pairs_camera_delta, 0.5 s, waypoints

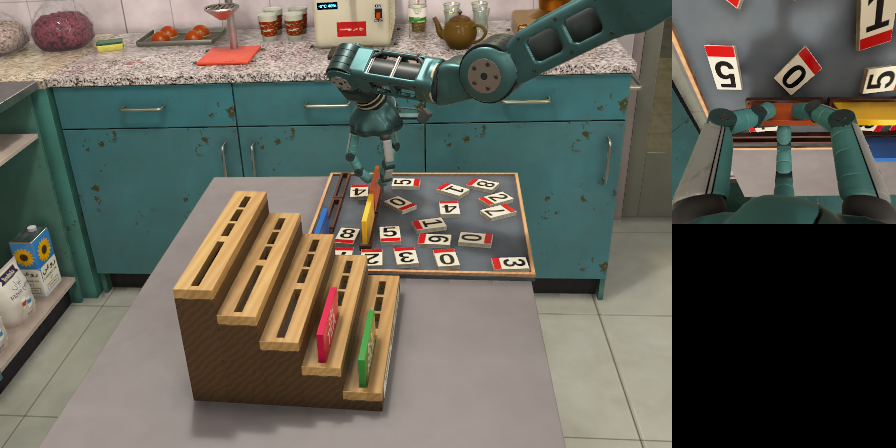R 81 -93 1429, 6 89 46, -62 39 -68, 22, tips 0 -20 151, 17 10 151, -16 9 152. Base. Camera 644, -6 -89 -46

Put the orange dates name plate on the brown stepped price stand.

position x=+1 y=+3 z=+1 rotation rx=+0.0 ry=+0.0 rz=+0.1 grip=-10 thumb thumb_x=+0 thumb_y=+6 thumb_z=+1 index index_x=-4 index_y=-2 index_z=+1 middle middle_x=+6 middle_y=-3 middle_z=+1 | base forward=+0 left=+0 turn_left=+0.0
